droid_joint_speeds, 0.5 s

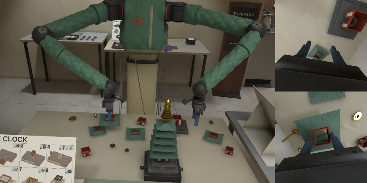R joints 77 45 -119 113 64 -61 -19, 592 -197 103, -2 -2 -100, 99 10 -2, 58. L joints 85 55 -124 109 72 -55 -30, 641 329 134, 0 0 -100, -100 3 0, 67. Torso joints 842. Base. Camera 1816 -12 889, -90 -1 -44, -2 100 3

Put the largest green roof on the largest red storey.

[-0.04, -0.45, 0.13, -0.01, 0.06, -0.22, 0.46, 0.58, 0.04, 0.01, 0.03, -0.25, 0.22, 0.02, -0.34, 0.39, -0.001, 0.000, 0.000, 0.000]
